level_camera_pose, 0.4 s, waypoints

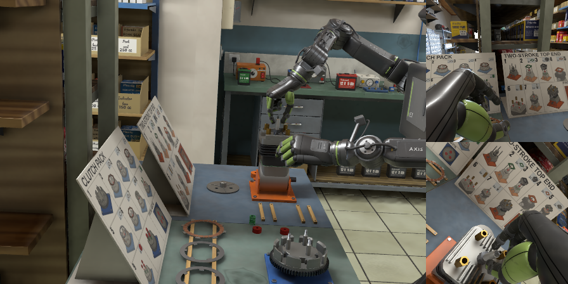R 223 364 1593, 0 100 1, -99 0 -16, 7, tips 15 30 124, 16 62 126, 7 44 66, -10 41 58, -22 41 53. L 209 395 1283, -46 63 63, 86 48 14, 15, tips 15 -26 124, 15 -68 125, 6 -43 74, -10 -40 66, -21 -39 60. Base. Camera 611, 1 27 96, 100 -5 0
R556591648500600501401500484007t500500500i500500500m500500500r500500500l500500500 L552599571454563563586548514015t500500500i500500500m500500500r500500500l500500500 B500500500

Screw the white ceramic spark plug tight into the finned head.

R556591648499600501434500425009t500499500i499501500m500500505r500500505l501498504 Ll500500499
